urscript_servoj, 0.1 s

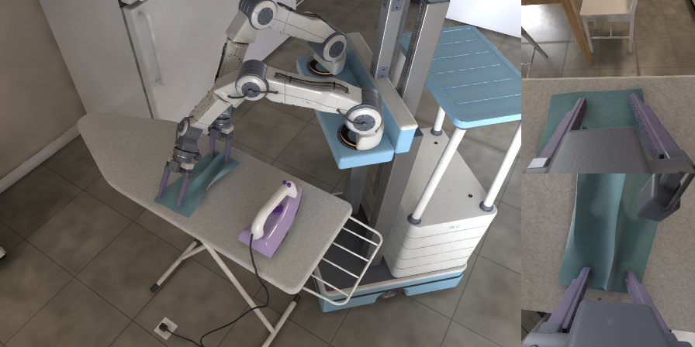R joints -19 48 110 29 13 -58, 704 -13 895, 15 16 -98, 76 -65 1, 51. L joints -18 69 72 -67 43 121, 890 147 896, 44 52 -74, 76 -65 0, 64. Torso joints 793. Camera 731 1100 2035, -10 -66 -75, -98 19 -3
servoj([-0.3309, 0.8326, 1.9210, 0.5019, 0.2188, -1.0103]) # right
rq_move(92) # right
servoj([-0.3131, 1.2006, 1.2617, -1.1729, 0.7447, 2.1108]) # left
rq_move(52) # left
set_torso([0.793])

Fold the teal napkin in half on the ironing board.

servoj([-0.3372, 0.8359, 1.9286, 0.5336, 0.2121, -1.0348]) # right
rq_move(73) # right
servoj([-0.3102, 1.2067, 1.2584, -1.1656, 0.7444, 2.1031]) # left
rq_move(51) # left
